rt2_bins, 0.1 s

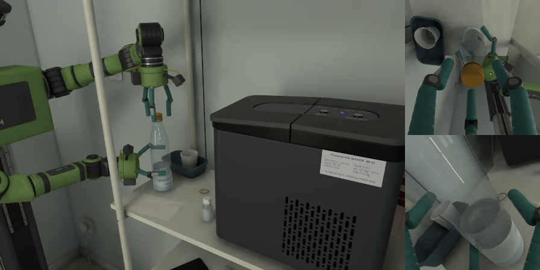R 543 246 86, 76 64 -5, 64 -77 -1, 102. L 541 228 262, 0 0 -100, 47 -88 0, 61. Camera 1162 -434 530, -53 77 -35, 83 56 -4

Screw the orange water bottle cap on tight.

0 127 128 128 128 128 128 0 128 128 131 129 129 127 102
